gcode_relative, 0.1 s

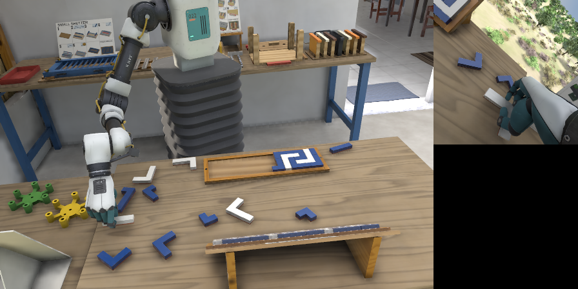R 484 -470 866, 0 0 -100, 97 -26 0, 8, tips 18 30 107, 18 61 108, 6 43 65, -10 41 58, -21 40 53. Base. Camera 1275 -446 1536, -80 31 -52, 41 91 -8

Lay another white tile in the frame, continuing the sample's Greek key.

G91 G1 X-0.2 Y-0.3 Z0.6 A0.0 B0.0 C0.0 S0.0
M100 (middle) 0.0 1.4 -1.2
M100 (ring) -0.9 0.9 -1.1
